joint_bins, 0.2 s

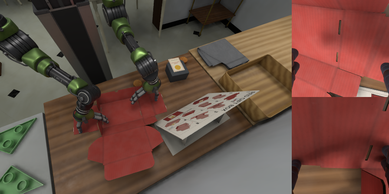R joints -34 -4 82 -38 -92 -48, 408 -96 18, 23 2 -97, 0 100 2, 126, tips 0 -74 146, 12 73 147, -12 74 147. L joints 2 -13 103 -18 -77 -95, 409 214 78, 12 -37 -92, 17 92 -35, 126, tips 0 75 145, 12 -74 147, -12 -74 147. Torso joints 760. Base. Camera 700 57 736, -41 23 -88, 43 90 3

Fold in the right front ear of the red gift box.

128 126 133 128 125 126 172 128 127 129 128 128 128 128 128 128 98 126 125 97 122 161 254 128 128 128 128 128 128 128 128 128 128 128 128 128
